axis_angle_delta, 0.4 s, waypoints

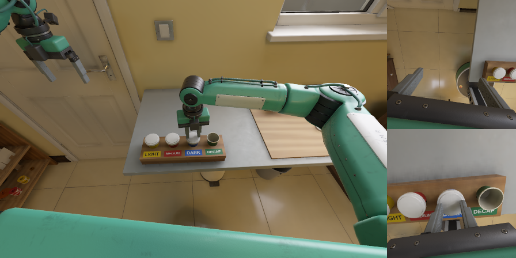R 508 45 104, 0 0 -100, 23 -97 0, 33. L 544 465 310, 0 0 -100, 0 -100 0, 110. Base. Camera 133 10 581, 65 6 -76, 9 -100 0

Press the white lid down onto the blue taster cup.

right position: 0.0 0.0 -0.7
left position: 0.0 0.0 0.0
